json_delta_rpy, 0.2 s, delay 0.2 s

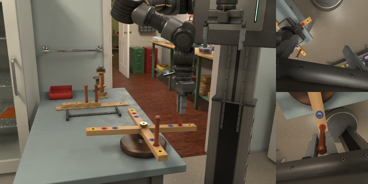R 365 -121 964, 1 1 -100, -71 -70 -2, 18. L 317 0 1215, 0 0 -100, 0 100 0, 110. Base. Camera 1265 197 1300, -84 -48 -27, -50 87 1

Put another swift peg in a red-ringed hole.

{"right": {"position": {"x": 0.0, "y": 0.1, "z": -4.5}, "grip": 0.00}}
